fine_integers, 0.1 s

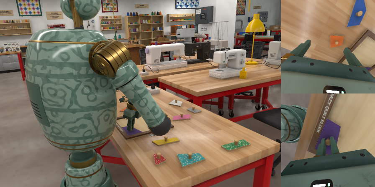R 286 5 31, -7 19 -98, 92 38 0, 16. L 485 336 135, 1 0 -100, 0 -100 0, 110. Base. Camera -330 -869 547, 60 75 -29, 77 -64 -5
28552,501,3123,-16509,-24667,-1742,1558,48487,33609,13535,-31371,13,-96,11000,0,0,0

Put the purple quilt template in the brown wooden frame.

28502,453,3085,-16508,-24662,-1755,3558,48483,33606,13536,-31369,12,-96,11000,-2,-1,0
